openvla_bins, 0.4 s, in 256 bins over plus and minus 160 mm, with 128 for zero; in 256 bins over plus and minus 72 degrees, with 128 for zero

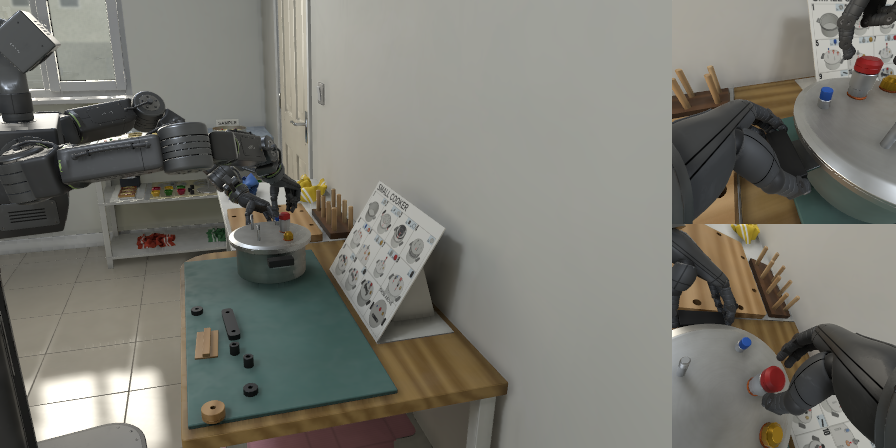R -140 -37 1454, 0 95 32, 57 -27 78, 41, tips 13 12 104, 20 66 105, 6 66 105, -8 34 55, -18 33 50. L -214 10 1584, 18 93 -33, -96 9 -26, 60, tips 12 -3 104, 18 -76 106, 4 -76 105, -11 -76 102, -23 -77 91. Base. Camera 624, 0 -94 -33

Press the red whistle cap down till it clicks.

128 125 127 129 128 128 125 128 130 128 128 126 128 128 126 128 128 128 128 128 128 128 128 128 128 128 128 128 144 128 128 128 128 128 128 127 128 128 128 128 128 128 128 128 128 128 128
